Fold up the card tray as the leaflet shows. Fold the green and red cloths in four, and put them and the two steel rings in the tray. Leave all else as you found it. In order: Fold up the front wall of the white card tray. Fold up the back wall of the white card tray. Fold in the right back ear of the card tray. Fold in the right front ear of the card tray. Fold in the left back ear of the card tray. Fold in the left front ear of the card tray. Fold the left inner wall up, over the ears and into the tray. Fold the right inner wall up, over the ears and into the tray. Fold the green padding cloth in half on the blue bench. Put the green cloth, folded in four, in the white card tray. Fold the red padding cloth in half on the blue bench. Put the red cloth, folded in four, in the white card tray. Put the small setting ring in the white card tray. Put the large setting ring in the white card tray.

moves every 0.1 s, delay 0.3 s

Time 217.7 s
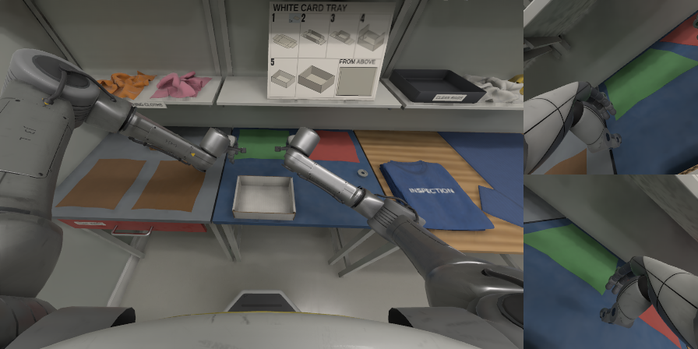C550 R532638394501599510504490599038t514524634i525578636m506577635r488578631e592613302 L468639394501599511496511401037t514476634i525423635m507423635r489421631e405536330 E500550

hold
hold
Le499505500
Le489518497
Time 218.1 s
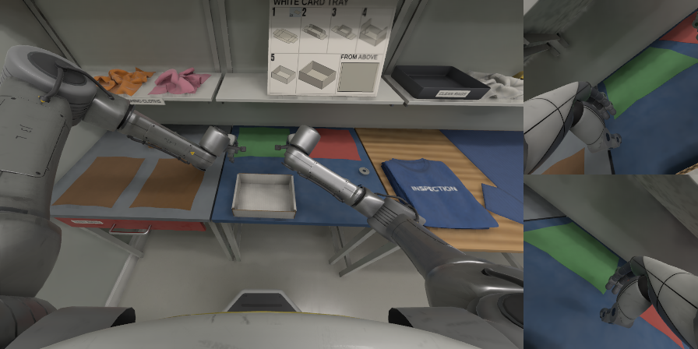C550 R532637394501599510504490599038t514524634i525578636m506577635r488578631e591613302 L468637394501599511496511401037t514476634i525423635m507423635r489421631e405535330 E500550

Le482533494
L500499499e479540492
Le482543491
Le485544490
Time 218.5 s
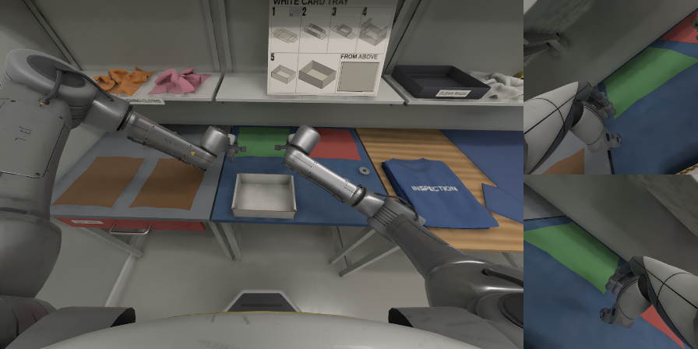C550 R532637394501599510504490599038t514524634i525578636m506577635r488578631e591612302 L468637394501599511496511401037t514476634i525423635m507423635r489421631e403537329 E500550

Le487545488
Le491549487
Le494548486
Le498549485
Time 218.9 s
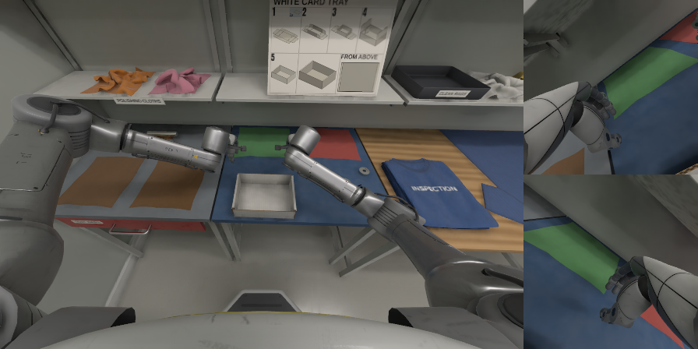C550 R532637394501599510504490599038t514524634i525578636m506577635r488578631e592613302 L468637394501599510496510401037t514476634i525423635m507423635r489421631e394554325 E500550

Le503549485
Le507549484
Le511549483
Le513543485
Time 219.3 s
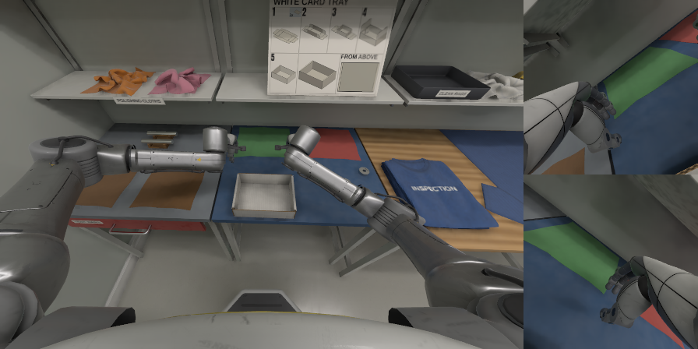C550 R532637394501599510504490599038t514524634i525578636m506577635r488578631e592613302 L468637394501599510496510401037t514476634i525423635m507423635r489421631e390573319 E500550

hold
L501499499e506509498
hold
hold
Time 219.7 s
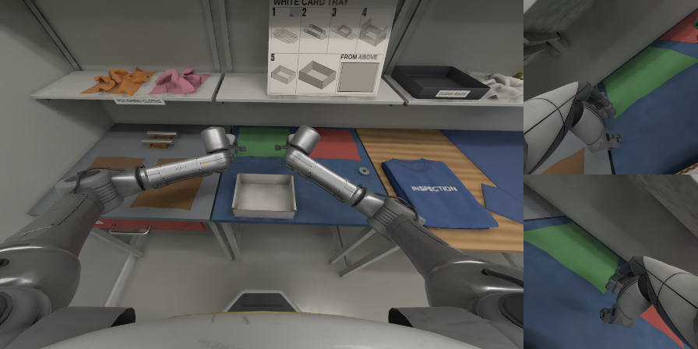C550 R532637394501599510504490599038t514524634i525578636m506577635r488578631e591613302 L468637394501599510496510401037t514476634i525423635m507423635r489421631e393593312 E500550

hold
R500504509499500500500 L501504510499500500500
R499509519498500500500 L501509520498500500500
R498511524498500500500 L500512525498500500500
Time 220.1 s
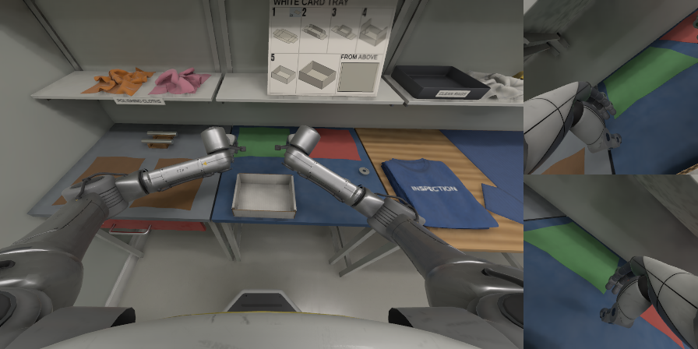C550 R532637394501599510504490599038t514524634i525578636m506577635r488578631e591613302 L468637394501599510496510401037t514476634i525423635m507423635r489421631e394595311 E500550

R498511524498500500500 L500512525498500500500
R498511523 L500510525498500500500
R498510523499500501500 L500510524
R499511523498500501500 L500510524499500500500
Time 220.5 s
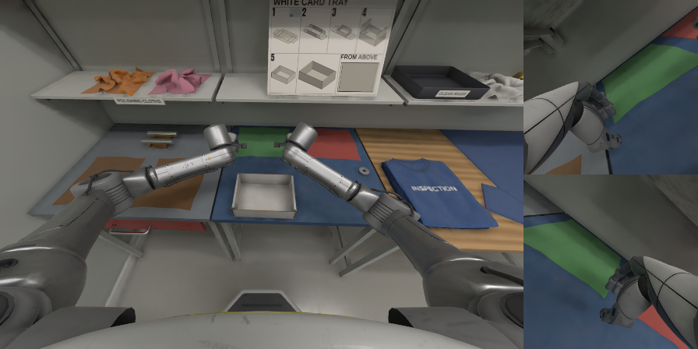C550 R532640400501600508504492600038t514524634i525578636m506577635r488578631e588611306 L468640400501600508496508400037t514476634i525423635m507423635r489421631e399595314 E500550

R499511523498500500500 L501511524499500500500
R498514520 L500514522499500500500
R499516516500500500500 L500516517e521498509
R499512509 L500512509500500500500
